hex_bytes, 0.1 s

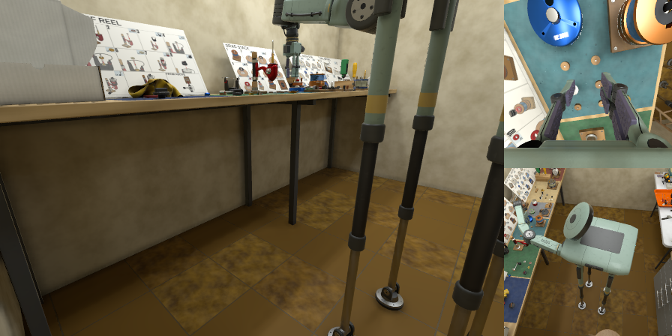R 211 -74 1431, 0 100 0, 57 0 -82, 44. Base. Camera 802, -1 30 95, 100 2 0

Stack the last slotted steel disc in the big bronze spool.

76C77D8757F1804804A2F800800800
